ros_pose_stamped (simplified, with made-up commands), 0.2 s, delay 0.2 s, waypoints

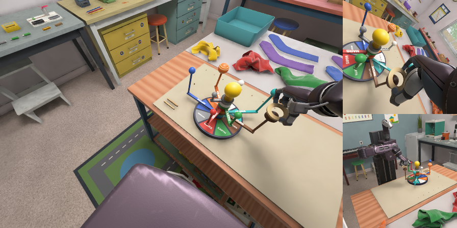R 450 -83 199, 1 -7 -100, 88 47 -2, 32, tips 12 7 93, 13 67 91, 5 38 53, -9 35 47, -18 35 43. Base. Camera 106 39 510, 43 32 -85, 59 -80 0
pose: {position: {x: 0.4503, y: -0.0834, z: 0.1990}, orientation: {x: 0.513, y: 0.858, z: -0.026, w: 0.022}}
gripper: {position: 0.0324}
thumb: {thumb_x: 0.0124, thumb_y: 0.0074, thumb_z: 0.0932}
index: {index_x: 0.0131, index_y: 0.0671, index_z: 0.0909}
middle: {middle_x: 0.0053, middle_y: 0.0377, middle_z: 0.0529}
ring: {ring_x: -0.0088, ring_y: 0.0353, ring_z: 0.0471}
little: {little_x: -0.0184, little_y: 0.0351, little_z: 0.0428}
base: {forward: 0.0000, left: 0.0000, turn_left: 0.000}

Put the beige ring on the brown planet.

pose: {position: {x: 0.4516, y: -0.0836, z: 0.1830}, orientation: {x: 0.511, y: 0.858, z: -0.041, w: -0.017}}
gripper: {position: 0.0166}
thumb: {thumb_x: 0.0127, thumb_y: 0.0182, thumb_z: 0.0912}
index: {index_x: 0.0138, index_y: 0.0591, index_z: 0.0889}
ring: {ring_x: -0.0081, ring_y: 0.0345, ring_z: 0.0477}
little: {little_x: -0.0178, little_y: 0.0342, little_z: 0.0437}
base: {forward: 0.0000, left: 0.0000, turn_left: -0.001}
